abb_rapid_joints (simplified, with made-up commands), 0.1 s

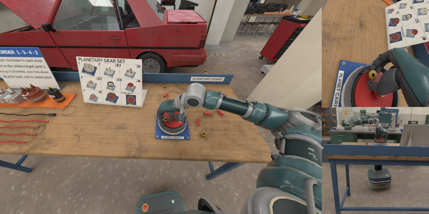R joints 66 61 -72 124 75 -58 6, 453 -97 927, 1 -1 -100, 57 82 0, 25, tips 14 26 125, 24 66 126, 6 67 126, -10 40 64, -21 39 59. Torso joints 671. Base. Head -9 48. Camera 130 -17 1391, 66 -11 -74, -16 -99 0
MoveAbsJ [66.5,61.4,-71.7,124.0,74.8,-57.6,6.4], v10, fine, tool0;
g_MoveTo 25.3;
Set_thumb [14.1,26.2,124.7];
Set_index [24.0,65.6,125.6];
Set_middle [6.4,67.3,125.6];
Set_ring [-9.6,40.0,64.2];
Set_little [-21.1,38.8,58.6];
Set_torso [670.9];
Set_base [0.0,0.0,0.0];
Set_head [-9.5,47.9];

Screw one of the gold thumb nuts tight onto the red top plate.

MoveAbsJ [66.8,60.7,-71.3,120.0,85.3,-57.3,-10.5], v200, fine, tool0;
g_MoveTo 16.0;
Set_thumb [15.1,32.2,124.7];
Set_index [23.9,62.6,125.6];
Set_middle [6.4,61.3,125.6];
Set_ring [-9.7,40.1,65.7];
Set_little [-20.8,38.9,60.0];
Set_base [-0.1,-0.1,0.0];
